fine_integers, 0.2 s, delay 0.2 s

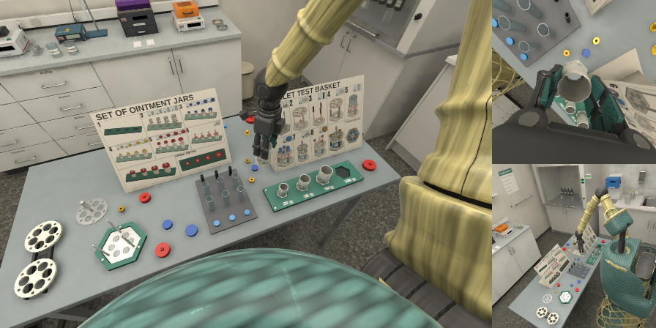R 577 -256 1059, -1 0 -100, 66 -75 -1, 50. Base. Head -20 51. Camera 122 -26 1601, 59 -21 -78, -34 -94 0
57705,-25552,105909,-29329,-11124,85,4971,0,0,0,-3427,8954

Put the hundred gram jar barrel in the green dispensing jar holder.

55551,-35455,105417,-29758,-10239,74,4004,0,2,2,-3425,8954
